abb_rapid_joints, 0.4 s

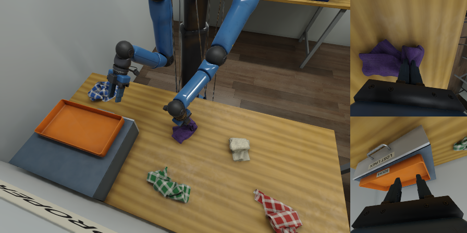R joints 46 -7 144 0 -98 0, 339 -487 256, 43 -45 -79, 72 69 0, 40. L joints -48 40 42 -1 -101 86, 415 -156 48, -20 25 -95, -58 75 33, 7. Torso joints 728. Base. Camera 900 -262 885, -54 5 -84, 16 99 -4
T_ROB_R: MoveAbsJ [46.4,-7.1,143.6,0.2,-98.4,0.0], vmax, fine, tool0;
T_ROB_R: g_MoveTo 40.0;
T_ROB_L: MoveAbsJ [-48.3,40.3,41.8,-0.9,-101.1,86.3], vmax, fine, tool0;
T_ROB_L: g_MoveTo 7.1;
Set_torso [727.8];
Set_base [0.0,0.0,0.0];

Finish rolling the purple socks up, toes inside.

T_ROB_L: MoveAbsJ [-48.3,41.1,40.0,-0.8,-100.0,86.8], vmax, fine, tool0;
T_ROB_L: g_MoveTo 6.1;
Set_base [0.0,-0.1,0.0];
